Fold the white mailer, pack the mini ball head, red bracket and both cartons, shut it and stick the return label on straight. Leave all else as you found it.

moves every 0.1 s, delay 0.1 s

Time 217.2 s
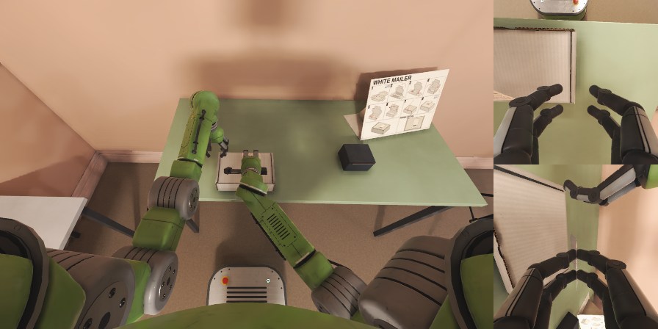C557 R501658359502557582501418557000t519496645i518507645m482507645r482496645e545621245 L463666374500600500400500502039t518527646i518472647m482472647r482527647e453609298 E500557

hold
L500499499
hold
R500505498r500515493
R500517498
R500525496 L502500499
R500525494 L506500499
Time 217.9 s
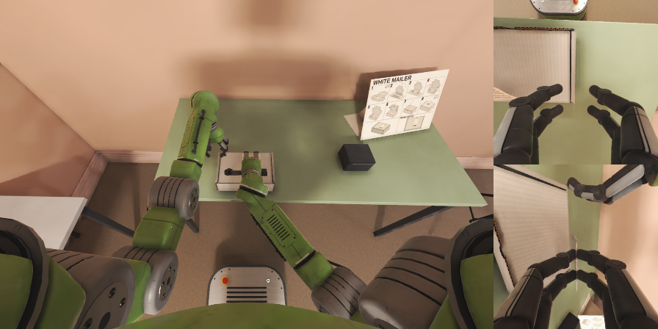C557 R501664359502557582501418557000t519496645i518507645m482507645r482496645e545623245 L463666374500600500400500502039t518527646i518472647m482472647r482527647e453609298 E500557

R500521492 L513501499
R500518492 L522501499
R500515491 L532502499
R500513491 L540503498
R501511491 L544504498
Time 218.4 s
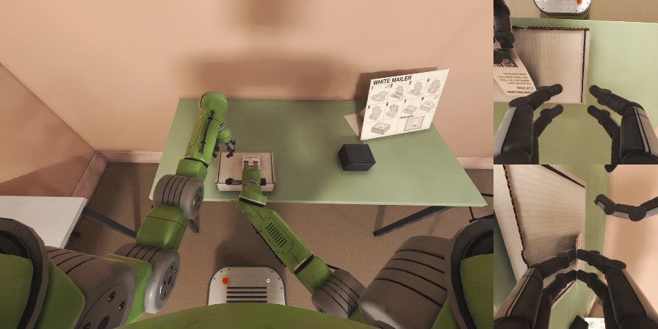C557 R500673355502557582501418557000t519496645i518507645m482507645r482496645e546625243 L474667374500600500400500502039t518527646i518472647m482472647r482527647e459608299 E500557

R501510492 L546504498
R500509492 L546503499
R499509493 L545503499
R499507495 L536502499
R500503498 L519501499
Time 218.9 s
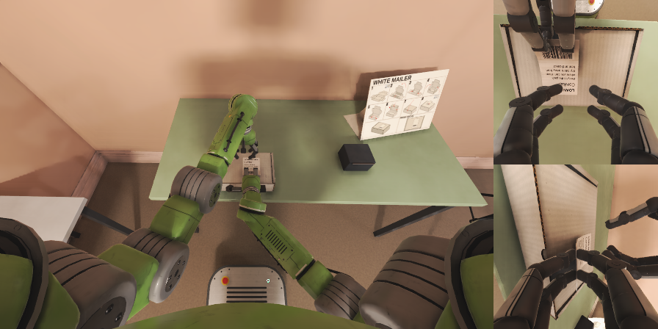C557 R500678352502557582501418557000t519496645i518507645m482507645r482496645e547627242 L498669374500600500400500502039t518527646i518472647m482472647r482527647e469605302 E500557

hold
hold
hold
hold
Rm500478487 L501510495
